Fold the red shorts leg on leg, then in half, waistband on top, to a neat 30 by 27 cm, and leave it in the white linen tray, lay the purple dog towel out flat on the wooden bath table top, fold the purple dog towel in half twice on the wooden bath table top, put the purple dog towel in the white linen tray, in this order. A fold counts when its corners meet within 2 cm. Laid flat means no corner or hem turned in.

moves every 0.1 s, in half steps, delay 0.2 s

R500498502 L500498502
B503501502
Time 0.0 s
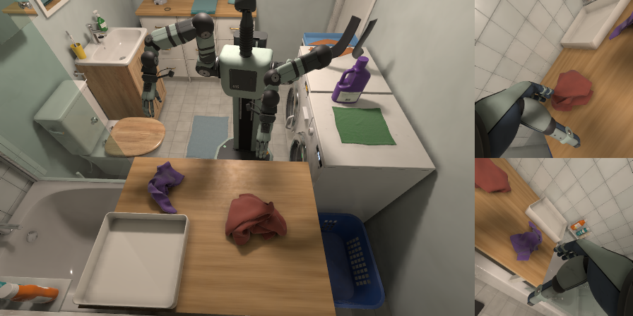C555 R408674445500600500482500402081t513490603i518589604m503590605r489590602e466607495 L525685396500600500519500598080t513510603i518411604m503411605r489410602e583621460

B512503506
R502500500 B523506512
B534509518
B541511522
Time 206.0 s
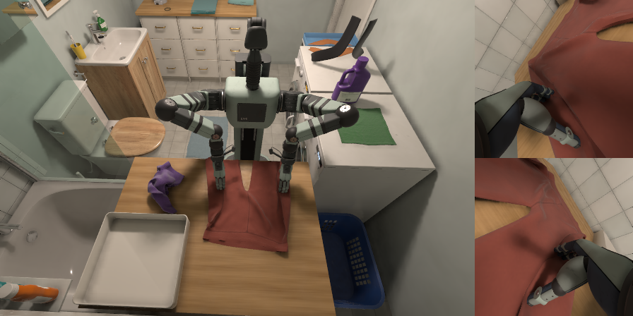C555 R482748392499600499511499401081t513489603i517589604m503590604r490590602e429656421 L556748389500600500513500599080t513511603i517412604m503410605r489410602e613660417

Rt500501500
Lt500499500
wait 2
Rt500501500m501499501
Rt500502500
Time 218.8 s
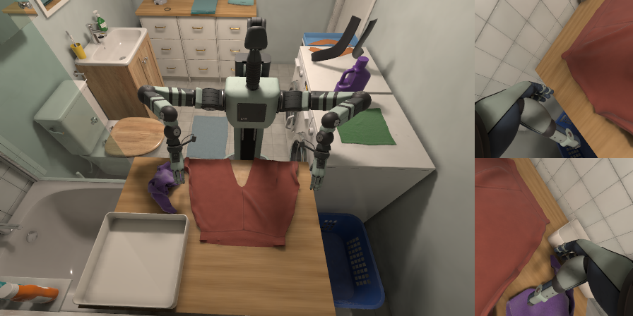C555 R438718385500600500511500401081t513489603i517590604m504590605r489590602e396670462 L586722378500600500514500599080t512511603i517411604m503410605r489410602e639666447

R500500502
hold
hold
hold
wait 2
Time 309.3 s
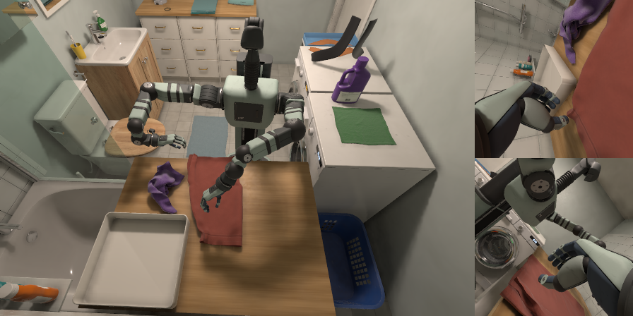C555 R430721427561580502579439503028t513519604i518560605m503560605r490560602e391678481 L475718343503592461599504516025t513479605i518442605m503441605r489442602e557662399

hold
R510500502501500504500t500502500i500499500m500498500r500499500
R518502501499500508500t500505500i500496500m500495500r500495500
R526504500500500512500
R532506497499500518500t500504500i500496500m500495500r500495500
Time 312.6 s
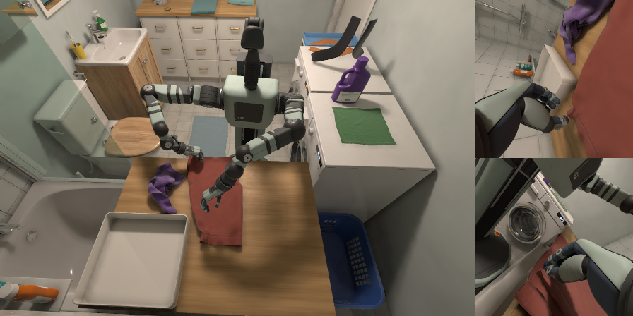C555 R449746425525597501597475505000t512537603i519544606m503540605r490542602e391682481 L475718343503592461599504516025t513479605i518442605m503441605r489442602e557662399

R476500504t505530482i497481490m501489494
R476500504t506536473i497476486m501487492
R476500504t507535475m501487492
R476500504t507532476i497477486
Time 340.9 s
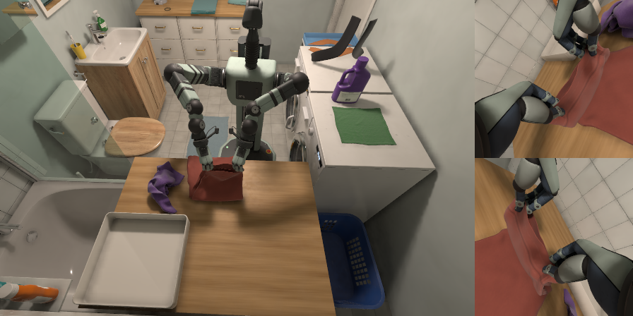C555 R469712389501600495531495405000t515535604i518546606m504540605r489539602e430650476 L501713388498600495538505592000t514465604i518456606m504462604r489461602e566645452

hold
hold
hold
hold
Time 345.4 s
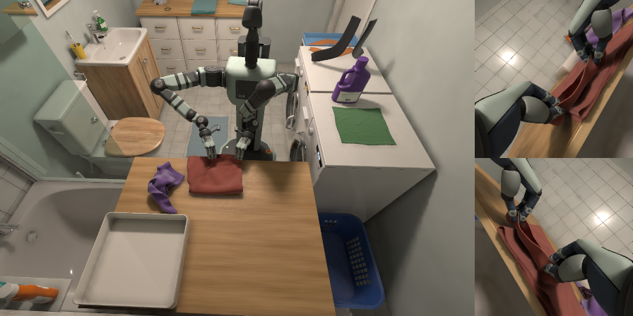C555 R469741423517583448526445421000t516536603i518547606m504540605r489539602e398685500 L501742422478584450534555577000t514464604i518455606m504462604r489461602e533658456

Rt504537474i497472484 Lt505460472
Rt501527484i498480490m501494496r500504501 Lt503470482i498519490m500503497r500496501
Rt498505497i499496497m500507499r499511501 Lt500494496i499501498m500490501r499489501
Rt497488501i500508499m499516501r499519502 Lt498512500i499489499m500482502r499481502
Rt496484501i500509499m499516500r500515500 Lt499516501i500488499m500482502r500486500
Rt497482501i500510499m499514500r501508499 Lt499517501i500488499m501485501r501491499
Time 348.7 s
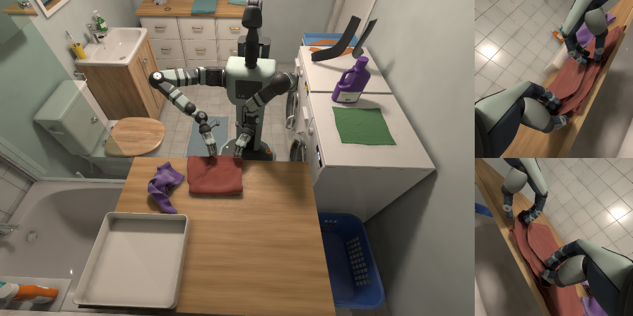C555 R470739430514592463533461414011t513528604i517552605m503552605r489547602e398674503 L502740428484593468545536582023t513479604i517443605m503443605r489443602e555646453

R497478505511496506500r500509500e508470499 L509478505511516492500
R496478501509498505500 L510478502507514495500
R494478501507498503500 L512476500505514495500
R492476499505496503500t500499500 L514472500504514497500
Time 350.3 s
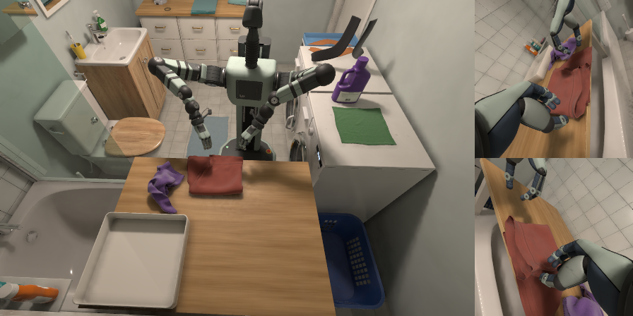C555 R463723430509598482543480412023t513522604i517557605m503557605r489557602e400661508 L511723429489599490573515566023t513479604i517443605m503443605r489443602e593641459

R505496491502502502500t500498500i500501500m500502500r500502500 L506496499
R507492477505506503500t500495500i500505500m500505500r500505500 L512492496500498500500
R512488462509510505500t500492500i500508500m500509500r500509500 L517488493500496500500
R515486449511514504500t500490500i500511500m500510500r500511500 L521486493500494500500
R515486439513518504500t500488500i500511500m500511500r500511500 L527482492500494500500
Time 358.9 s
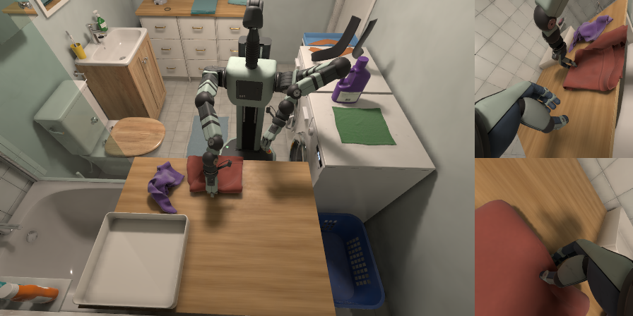C555 R474745378501596528497528404014t514525605i518549606m504554605r489540602e463673455 L535711418491599488558515580023t513479604i517443605m503443605r489443602e613641473

Rm500495500
Rm500495500
Rm500495500
Rm500494500
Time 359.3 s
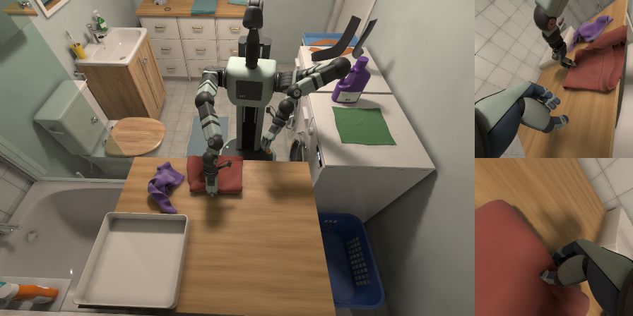C555 R474745378501596528497528404011t514525605i518549606m504548605r489540602e463673455 L535711418491599488558515580023t513479604i517443605m503443605r489443602e613641473

Rm500494499
Rm500494499
Rt500513497i500494498m500497498r501500500
Rt502530488i499484493m500492495
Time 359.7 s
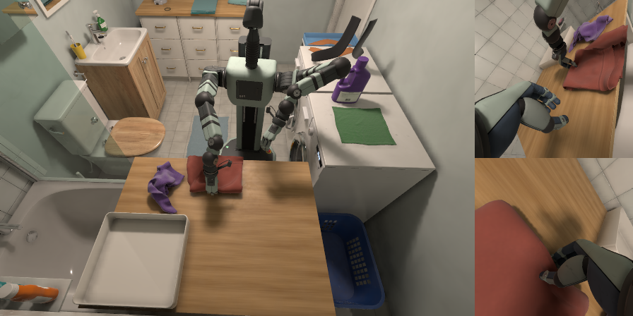C555 R474745378501596528497528404009t514524605i518549606m504543606r489539602e463673455 L535711418491599488558515580023t513479604i517443605m503443605r489443602e613641473

Rt505543476i498477488m501488492
Rt506545471i498475486m502486491r500499500
hold
Rr500497499
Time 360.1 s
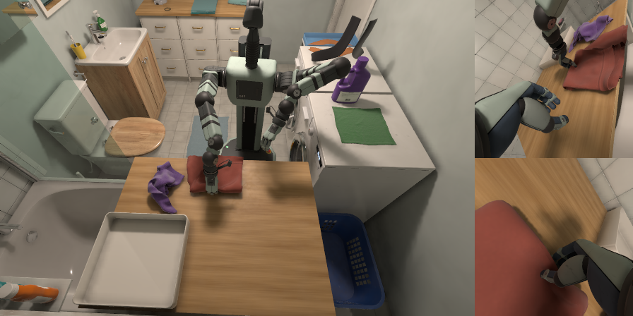C555 R474745378501596528497528404004t514527605i518546605m503543606r489541603e463673455 L535711418491599488558515580023t513479604i517443605m503443605r489443602e613641473

Rt506544472i498475486m502485491
hold
hold
Rm501484491r502491496
hold
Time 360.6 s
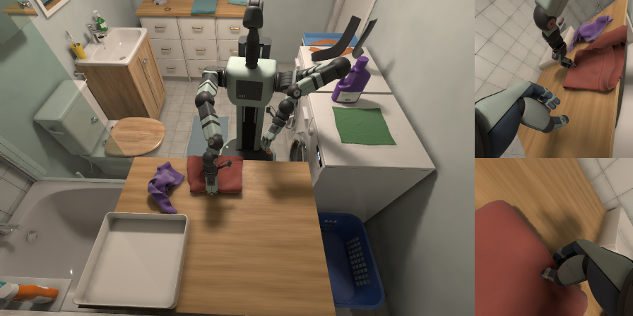C555 R474745378501596528497528404004t514528605i518546605m504543606r489541603e463673455 L535711418491599488558515580023t513479604i517443605m503443605r489443602e613641473

Ri498474486
hold
hold
Rt506545471i498474485m501484491
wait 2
R496498503
R496490503498500500500i498473485
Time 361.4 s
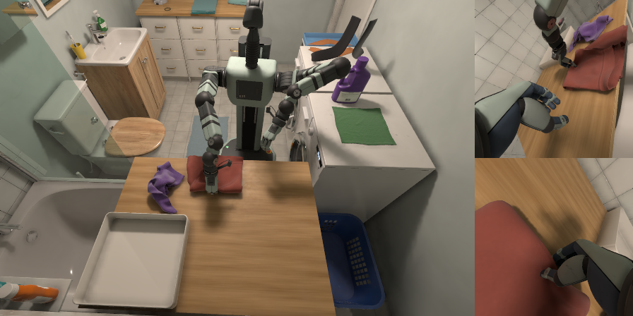C555 R474745378501596528497528404004t514527605i518546606m503542606r489538602e463673455 L535711418491599488558515580023t513479604i517443605m503443605r489443602e613641473

R498482502
R498472500496500501500
R498464500t505546471
R498460502496502501500 L499498504
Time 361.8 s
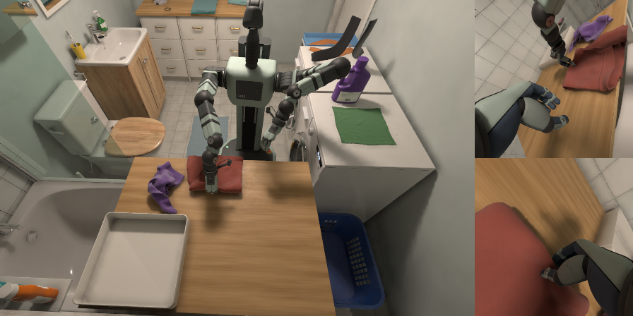C555 R474742378501596527497527404004t514527605i517545606m503541606r489538602e462672455 L535711418491599488558515580023t513479604i517443605m503443605r489443602e613641473

R501460504494502499500
R499460504494500499500
R497460505492500501500m502484490
R499460506492500501500
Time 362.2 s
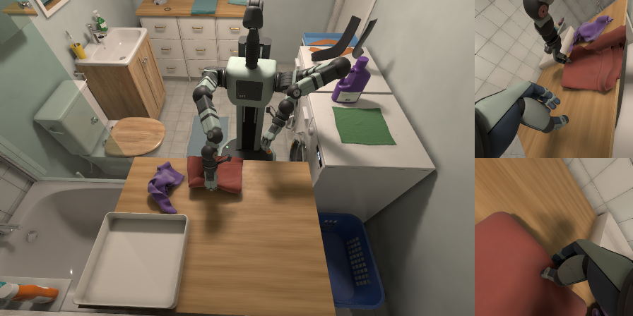C555 R474733377501597523497523403003t514527605i517545606m503542606r489538602e460665457 L535711418491599488558515580023t513479604i517443605m503443605r489443602e613641473

R499460506492500499500
R499460506492500499500
R499460506492500501500
R501462508492500501500i498473484
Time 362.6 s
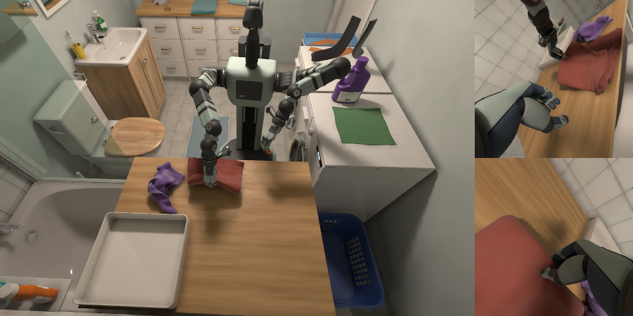C555 R474725378501599517497517402003t514527605i517546606m503542606r489538602e457658460 L535711418491599488558515580023t513479604i517443605m503443605r489443602e613641473

R499464508492500499500
R499468508494500499500
R499476506496500501500
R499484506496502501500
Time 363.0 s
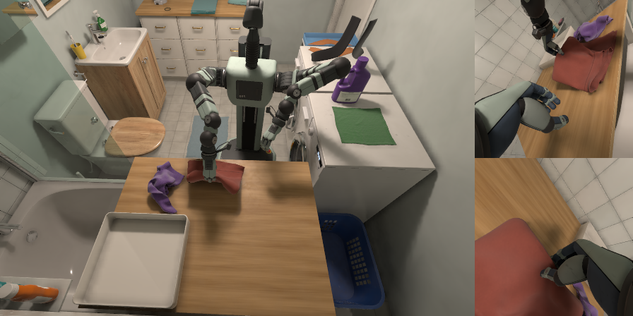C555 R474717379500599512497512401003t514528605i518546606m503542606r489538602e454653463 L535711418491599488558515580023t513479604i517443605m503443605r489443602e613641473

hold
hold
hold
hold
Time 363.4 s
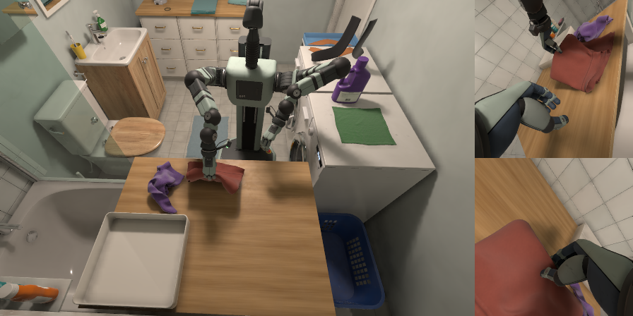C555 R474716379500599510496510401003t514528605i518546606m503542606r489538602e454652464 L535711418491599488558515580023t513479604i517443605m503443605r489443602e613641473

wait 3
R499490504e497506496
R499482506498500500500
R499474506
R499466506498500500500
R499458506496500501500
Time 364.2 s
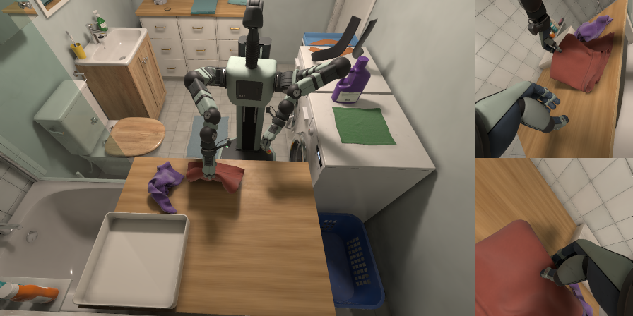C555 R474714380500600510496510401003t514528605i518546606m503542606r489538602e453651465 L535711418491599488558515580023t513479604i517443605m503443605r489443602e613641473

R499454506
R499454506496500501500
R499454504
R499454504498500498500
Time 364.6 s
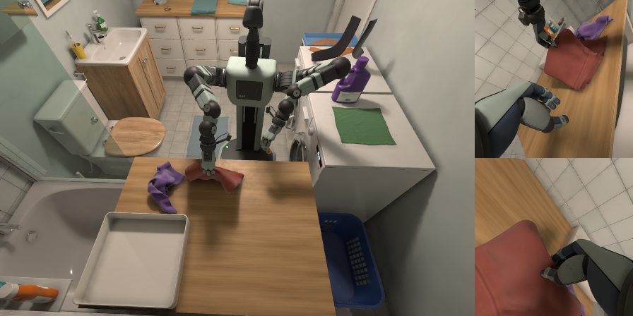C555 R474705380500600508496507400003t515528605i518546606m503542606r489538602e454646467 L535711418491599488558515580023t513479604i517443605m503443605r489443602e613641473

R499454504496500499500
R494454503494500501500
R494456503492500501500
R492456501490500501500
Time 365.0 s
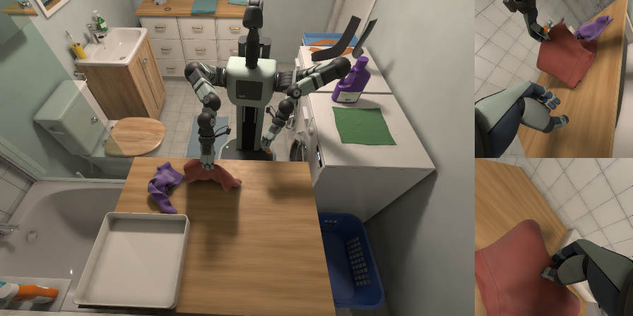C555 R474695380500600505497505400003t515528605i518546606m503542606r489538602e455643470 L535711418491599488558515580023t513479604i517443605m503443605r489443602e613641473

R490456498490500500500
R487456496490502500500
R485458496490500501500
R487460494490500501500
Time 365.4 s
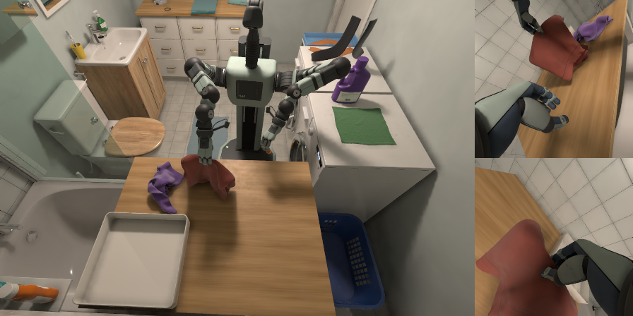C555 R472686379500600498497498400003t515528605i518546606m503542606r489538602e454640472 L535711418491599488558515580023t513479604i517443605m503443605r489443602e613641473

R487466496492500499500
R490474498494500499500
R492480499
R496488501498500500500
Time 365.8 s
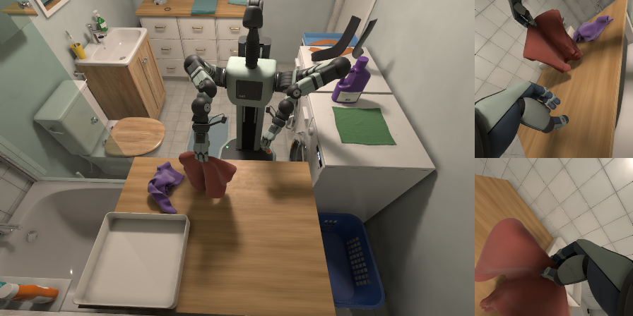C555 R469678377500600492497492400003t515528605i518546606m503542606r489538602e454638474 L535711418491599488558515580023t513479604i517443605m503443605r489443602e613641473

hold
hold
hold
hold
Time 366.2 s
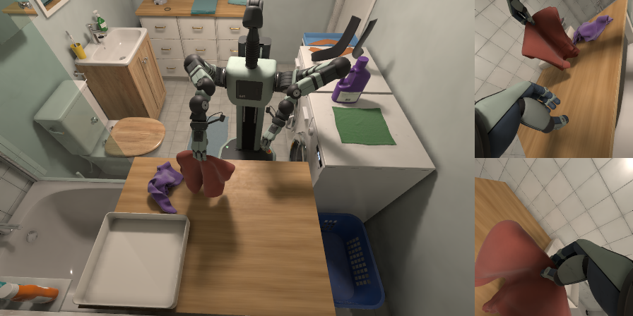C555 R469677377500600490497490401003t515528605i518546606m503542606r489538602e454638474 L535711418491599488558515580023t513479604i517443605m503443605r489443602e613641473

hold
hold
hold
hold
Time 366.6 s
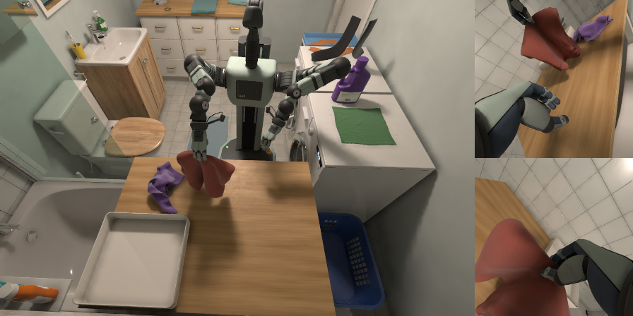C555 R469677377500600490497490401003t515528605i518546606m503542606r489538602e454638474 L535711418491599488558515580023t513479604i517443605m503443605r489443602e613641473

hold
hold
hold
hold
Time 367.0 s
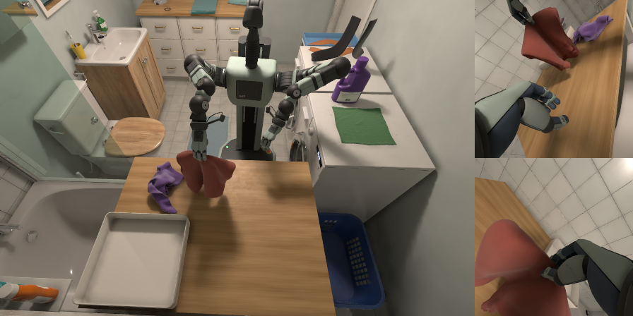C555 R469677377500600490497490401003t515528605i518546606m503542606r489538602e454638474 L535711418491599488558515580023t513479604i517443605m503443605r489443602e613641473

hold
hold
hold
hold
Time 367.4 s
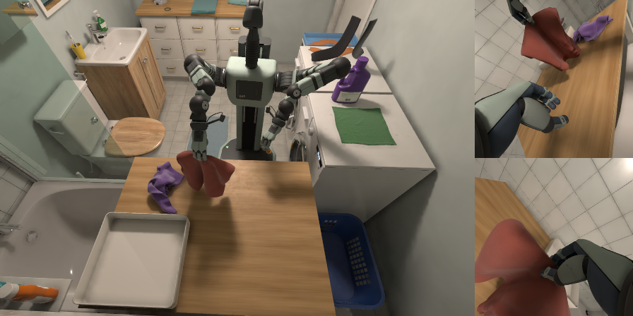C555 R469677377500600490497490401003t515528605i518546606m503542606r489538602e454638474 L535711418491599488558515580023t513479604i517443605m503443605r489443602e613641473

hold
hold
hold
hold
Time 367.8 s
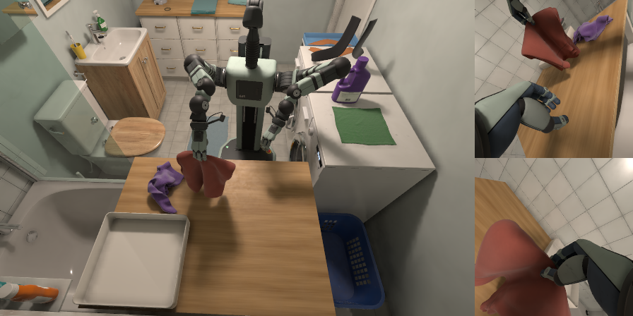C555 R469677377500600490497490401003t515528605i518546606m503542606r489538602e454638474 L535711418491599488558515580023t513479604i517443605m503443605r489443602e613641473

hold
hold
R499498506
R499498508 B502500500
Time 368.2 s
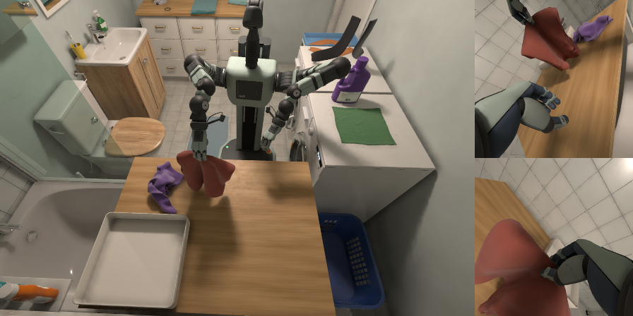C555 R469677377500600490497490401003t515528605i518546606m503542606r489538602e454638474 L535711418491599488558515580023t513479604i517443605m503443605r489443602e613641473

R500496510 B503500500
R501498510 B504500500
R502498514 B506500500
R501496518 B507500500
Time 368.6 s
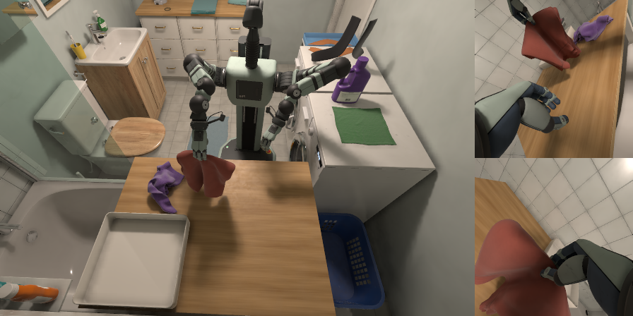C555 R469677377500600490497490401003t515528605i518546606m503542606r489538602e453638474 L535711417491599488558515580023t513479604i517443605m503443605r489443602e613641472

R501498520 B508500500
R501498522 B509500500
R502496524 B511499500
R504496526 B512499500
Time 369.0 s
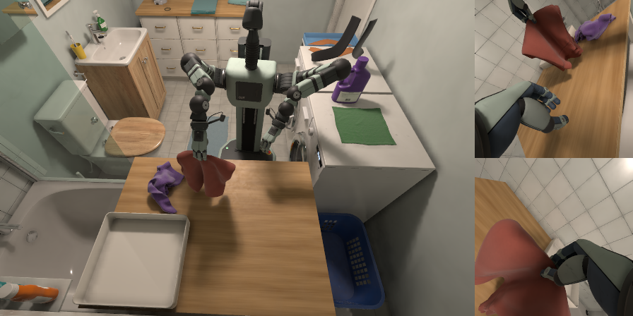C555 R469677377499600490497490401003t515528605i518546606m503542606r489538602e450636473 L535711414491599488558515580023t513479604i517443605m503443605r489443602e612641468

R504496528 B512500500
R504498530 B513500500
R505496532 B514500500
R505496532e482498513 B514500500
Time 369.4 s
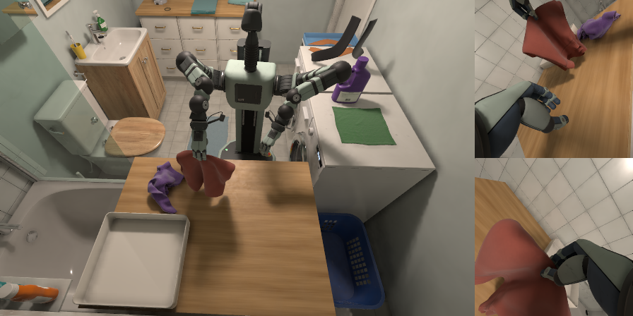C555 R469677377500600491497491401003t515528605i518546606m503542606r489538602e445633472 L533711409491599488558515580023t513479604i517443605m503443605r489443602e611641463

R505498532 B515500500
R505498534 B516499500
R503498536 B516499500
R503498536 B516500500
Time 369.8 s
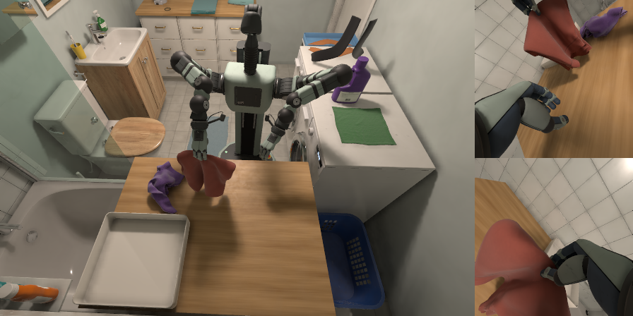C555 R469677377500600490497490401003t515528605i518546606m503542606r489538602e440632469 L533711403491599488558515580023t513479604i517443605m503443605r489443602e610641456

R506496538 B516500500
R508496537 B517499500
R505496536 B517499500
R503498534 B516500500
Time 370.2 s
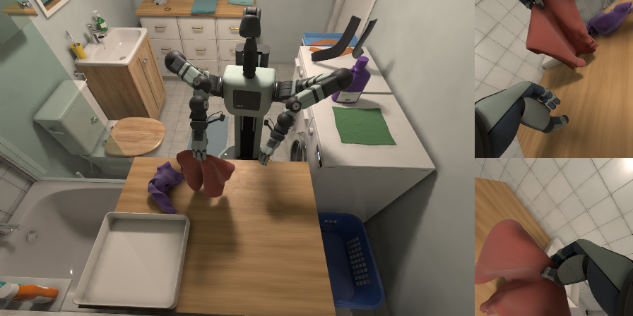C555 R469677378500600491497491401003t515528605i518546606m503542606r489538602e435630466 L531711396491599488558515580023t513479604i517443605m503443605r489443602e609641449

R505498534 B516500500
R507496535 B516500500
R505496534 B516499500
R505496534 B515499500
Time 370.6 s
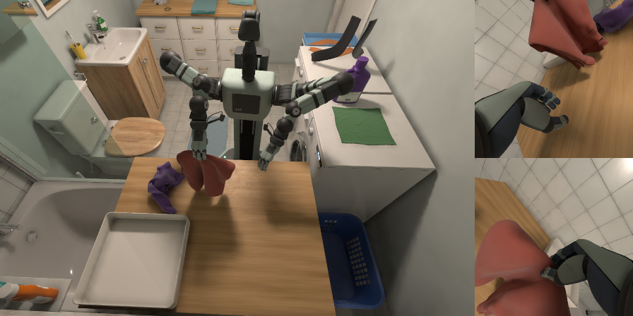C555 R469677378500600490497490401003t515528605i518546606m503542606r489538602e432629463 L530711388491599488558515580023t513479604i517443605m503443605r489443602e608641442

R503496532 B514500500
R502496530 B513500500
R506498529 B513500500
R506498527498500500500 B512500500
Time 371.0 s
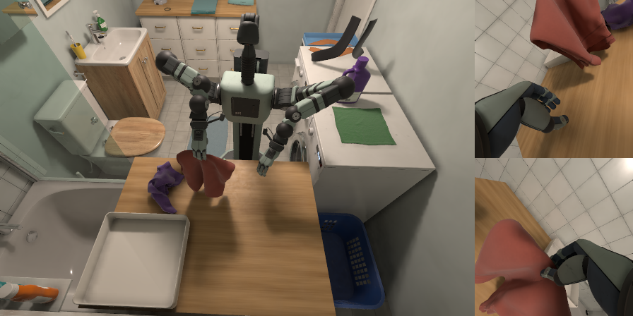C555 R469677378500600491497491400003t515528605i518546606m503542606r489538602e429628461 L529711382491599488558515580023t513479604i517443605m503443605r489443602e607641436

R504498524 B511499500
R503496522 B510499500
R501496520 B509500500
R501496518 B508500499
